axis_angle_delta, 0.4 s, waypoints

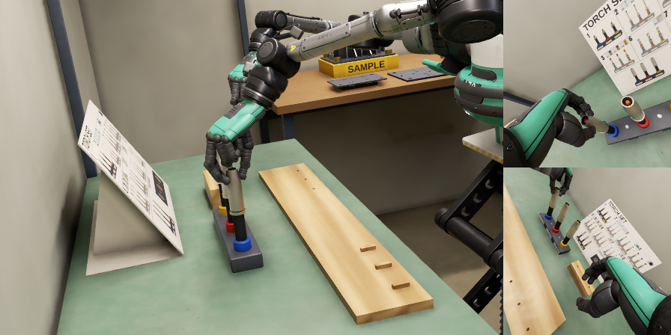R 527 -288 183, 0 0 -100, 86 52 0, 34, tips 15 22 124, 24 72 126, 6 71 125, -10 41 66, -22 39 59. L 648 90 162, 2 3 -100, -98 -17 -3, 17, tips 14 -30 124, 23 -62 125, 6 -63 125, -10 -43 56, -22 -41 51. Base. Camera 774 1106 519, -15 -93 -32, -97 20 -12

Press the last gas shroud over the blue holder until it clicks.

right position: 0.2 0.0 0.0; rotation: 0.01 1.00 -0.05 0.1; thumb: 0.0 0.0 0.0; middle: 0.0 0.0 0.0; ring: 0.0 0.0 -0.2; little: 0.0 0.0 -0.1
left position: 0.0 0.0 0.0; rotation: 0.27 0.87 -0.43 0.9; gripper: 0.2; thumb: 0.2 -2.3 -0.8; index: -0.2 1.2 -0.4; middle: 0.0 1.2 -0.5; ring: 0.0 0.0 0.0; little: 0.1 0.1 0.0
base: 0.0 0.0 -0.1
